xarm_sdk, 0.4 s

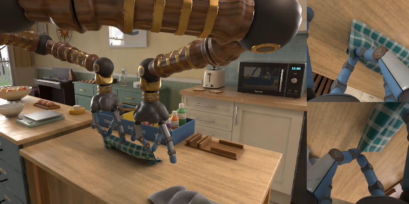R 521 -206 91, 0 0 -100, 97 -23 0, 0, tips 0 -9 180, 116 0 177, 0 10 180, -116 0 177. L 528 45 90, 0 0 -100, 99 -15 0, 0, tips 0 8 178, 116 0 177, -1 -11 178, -115 0 177. Base. Camera -70 -678 437, 77 60 -23, 61 -79 0
right.set_servo_cartesian([521.1, -206.4, 91.3, 179.9, 0.1, 76.8])
right.set_gripper_position(0)
right.move_thumb(0.0, -9.2, 179.6)
right.move_index(115.7, -0.1, 176.8)
right.move_middle(-0.3, 9.7, 179.5)
right.move_ring(-115.8, -0.2, 177.0)
left.set_servo_cartesian([528.4, 44.6, 89.5, -180.0, 0.1, 81.5])
left.set_gripper_position(0)
left.move_thumb(0.0, 8.2, 178.4)
left.move_index(115.8, 0.2, 176.7)
left.move_middle(-0.9, -10.7, 178.2)
left.move_ring(-115.3, -0.2, 176.9)
base.move(0.0, 0.0, 0.0)

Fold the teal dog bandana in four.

right.set_servo_cartesian([499.1, -206.2, 74.6, 180.0, 0.1, 76.8])
right.move_thumb(0.0, 20.3, 158.9)
right.move_index(115.8, -0.1, 176.7)
right.move_middle(-0.3, -30.6, 147.7)
right.move_ring(-115.7, -0.2, 177.1)
left.set_servo_cartesian([507.0, 44.1, 73.4, -179.9, 0.2, 81.5])
left.move_thumb(0.0, -18.4, 159.5)
left.move_index(115.8, 0.2, 176.9)
left.move_middle(0.3, 25.5, 149.3)
left.move_ring(-115.6, -0.2, 177.3)
base.move(0.0, 0.1, 0.0)
